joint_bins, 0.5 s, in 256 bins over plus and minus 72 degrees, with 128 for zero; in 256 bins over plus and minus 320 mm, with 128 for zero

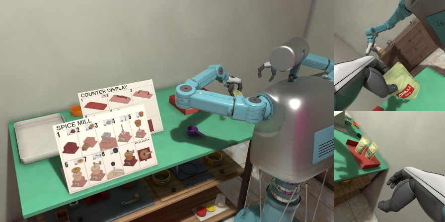R joints 100 81 -73 127 76 -60 30, 504 -294 213, 16 6 -98, 92 34 17, 52, tips 15 14 124, 21 80 125, 4 80 126. L joints 104 45 -82 118 113 -48 -24, 424 25 206, 0 -26 -97, 2 97 -26, 17, tips 15 -29 123, 20 -61 124, 4 -62 124. Torso joints 205. Base. Camera -656 1132 936, 74 -45 -49, -51 -86 2

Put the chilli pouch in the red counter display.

128 128 128 128 128 128 128 139 128 128 128 128 128 128 128 128 128 145 115 110 110 89 135 194 7 128 128 128 128 128 128 128 128 128 128 128 128 128
